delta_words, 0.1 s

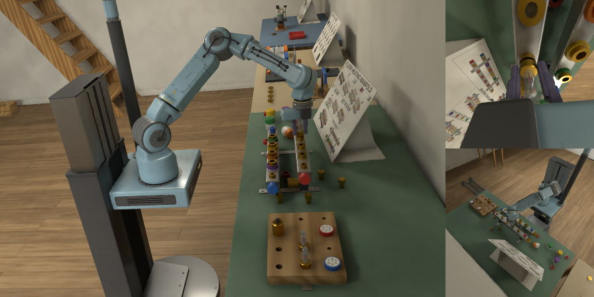R 217 631 1362, 0 100 0, -100 0 -9, 26. Base. Camera 1591, -5 44 90, 99 11 0

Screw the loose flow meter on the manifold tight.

R left 1 down 1 near 4 cw 28 close 26 B500500500
